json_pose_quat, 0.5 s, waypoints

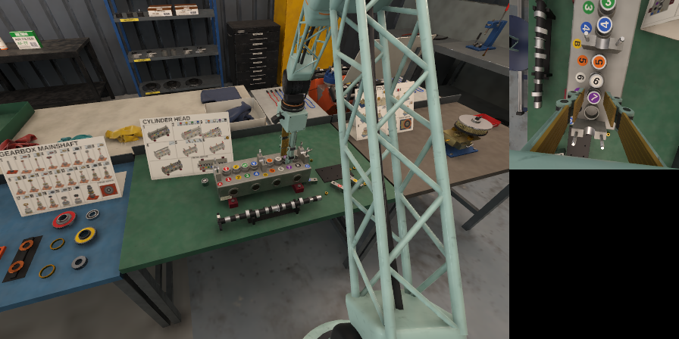R 791 -174 961, 0 0 -100, 100 1 0, 48. Base. Head -16 43. Camera 60 187 1621, 70 -20 -68, -27 -96 0
{"arm": {"position": [0.791, -0.174, 0.961], "rotation": [0.001, -0.705, -0.709, 0.001], "gripper": 0.048}, "base": [0.000, 0.000, 0.000], "head": [-0.279, 0.753]}

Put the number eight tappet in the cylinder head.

{"arm": {"position": [0.798, -0.139, 1.038], "rotation": [0.001, -0.705, -0.709, 0.000]}}
